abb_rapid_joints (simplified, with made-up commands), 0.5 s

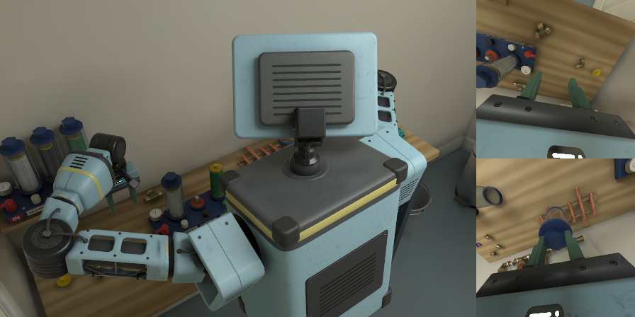R joints 105 50 -87 76 -88 98 -143, 533 -375 266, 0 1 -100, 18 98 1, 36. L joints 122 63 -104 113 101 -91 49, 402 327 266, 0 1 -100, -1 100 1, 52. Torso joints 510. Base. Camera -500 500 1190, 63 -40 -67, -55 -84 -2
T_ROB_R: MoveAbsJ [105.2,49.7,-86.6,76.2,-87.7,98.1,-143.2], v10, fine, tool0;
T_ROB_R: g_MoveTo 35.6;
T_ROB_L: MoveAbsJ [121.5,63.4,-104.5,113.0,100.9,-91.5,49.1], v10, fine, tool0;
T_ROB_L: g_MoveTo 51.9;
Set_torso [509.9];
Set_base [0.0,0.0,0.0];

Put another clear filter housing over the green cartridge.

T_ROB_R: MoveAbsJ [109.7,41.9,-83.1,82.3,-83.7,104.5,-144.0], v300, fine, tool0;
T_ROB_R: g_MoveTo 25.7;
